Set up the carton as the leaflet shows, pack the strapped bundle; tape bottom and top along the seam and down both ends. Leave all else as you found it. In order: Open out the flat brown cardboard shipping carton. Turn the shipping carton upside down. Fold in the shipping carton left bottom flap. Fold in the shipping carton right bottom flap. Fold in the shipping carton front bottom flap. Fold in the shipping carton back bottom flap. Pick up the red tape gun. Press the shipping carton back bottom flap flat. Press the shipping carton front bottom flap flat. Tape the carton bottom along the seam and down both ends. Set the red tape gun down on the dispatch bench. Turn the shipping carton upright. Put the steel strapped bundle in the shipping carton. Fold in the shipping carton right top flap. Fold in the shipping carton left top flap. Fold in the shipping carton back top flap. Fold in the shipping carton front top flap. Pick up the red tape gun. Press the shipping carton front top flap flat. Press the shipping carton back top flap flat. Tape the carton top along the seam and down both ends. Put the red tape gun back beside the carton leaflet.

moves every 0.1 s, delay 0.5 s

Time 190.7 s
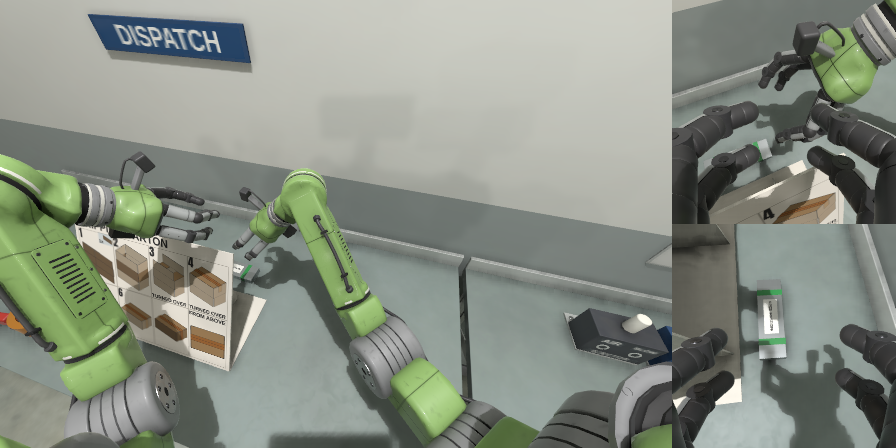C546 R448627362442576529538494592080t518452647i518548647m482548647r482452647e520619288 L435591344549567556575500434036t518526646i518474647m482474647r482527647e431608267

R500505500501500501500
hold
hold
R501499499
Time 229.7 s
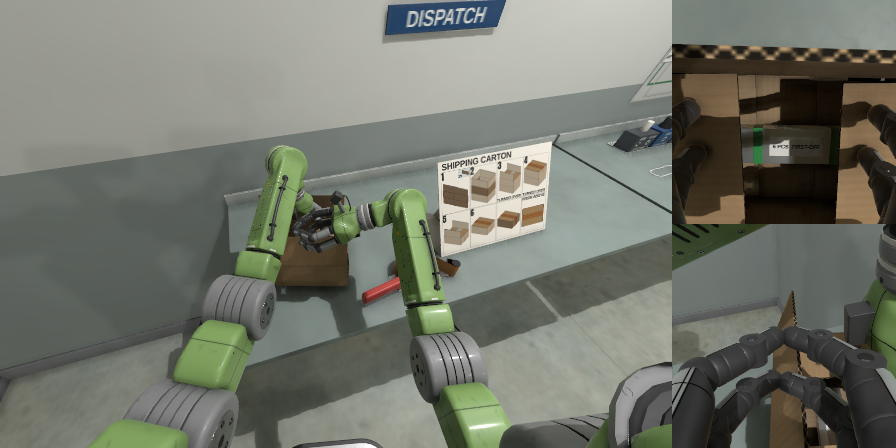C546 R479623360407537503502498600000t519494646i518507647m482503644r482491647e543619284 L474645390502598521600499498120t518568647i518432647m482431646r482567647e460605304

R499524500500516500500 Lr500498500
R500525499500513500500m500499499
R500520498r500504498
L499503499500500499500r500501500
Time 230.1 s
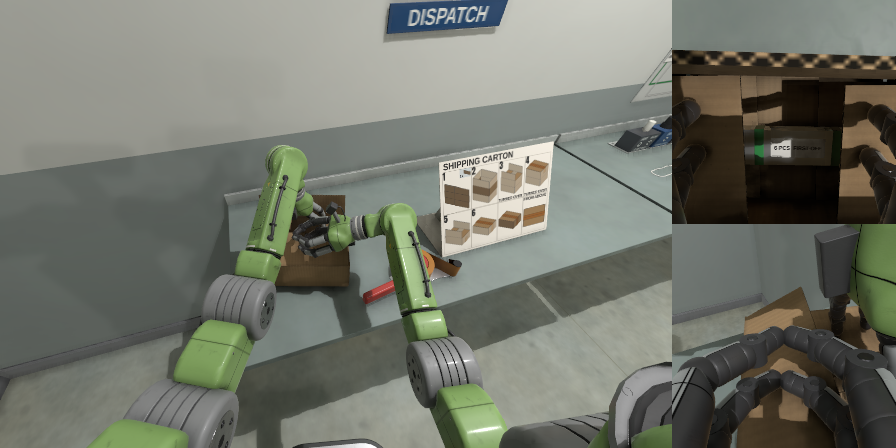C546 R477635366408538514515500599000t519494646i518507647m482504645r482491647e543623282 L475645389502598521600499498120t518568647i518432647m482431646r482569647e460605303

Rt500502499 Lm500502501
hold
Lm500503501
L499499500t500497500i500503500m500504500r500497500
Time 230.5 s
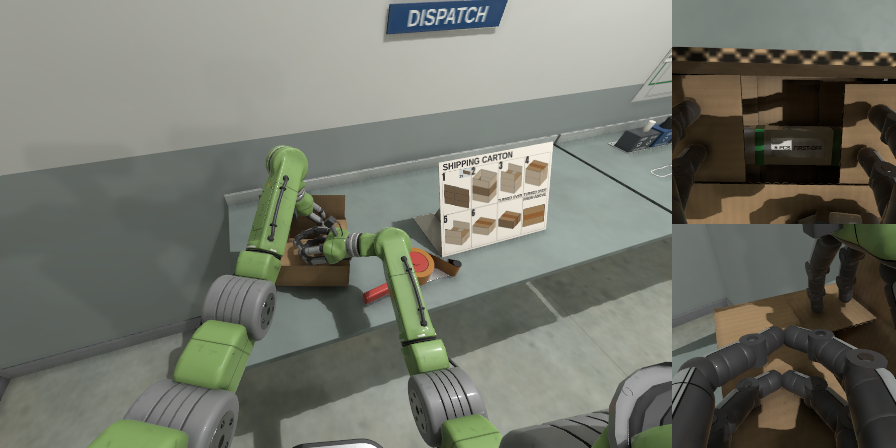C546 R477642367413536533535499594000t519494646i518507647m482505645r482492646e543629272 L475645389501598521600499498120t518568647i518432647m482431646r482567647e460605304

L499481498t500492500i500509500m500509500r500492500
L498461496t500489500i500512500m500512500r500488500
L495450499503501498500t500491500i500512500m500511500r500489500
Rr500504499 L491451504506501497500t500494500i500512500m500512500r500488500
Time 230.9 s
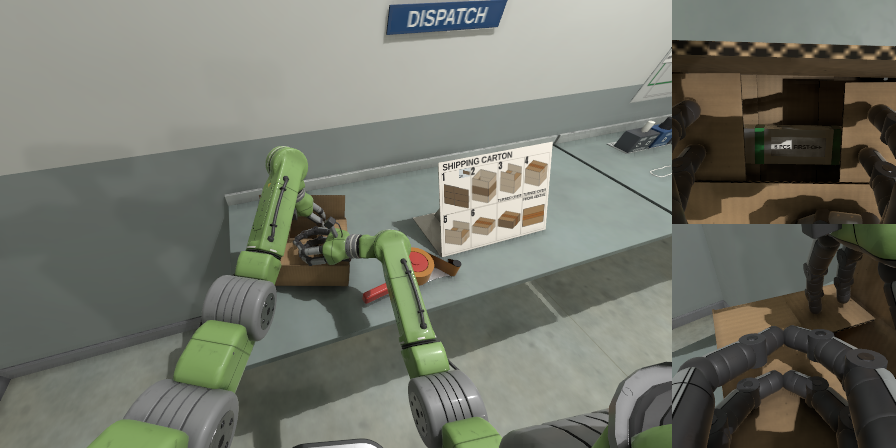C546 R477642368413536533535499594000t519494646i518507647m482505645r482492645e543630272 L475646390501598521600499498120t518568647i518432647m482431647r482568647e460606304

L487456513509501495500t500495500i500512500m500512500r500488500
L484463521510502493500t500495500i500512500m500512500r500488500
L481476532511503493500t500494500i500512500m500512500r500488500
Rm500497499e500501499 L481490540511503494500t500492500i500505500m500505500r500495500e484497518
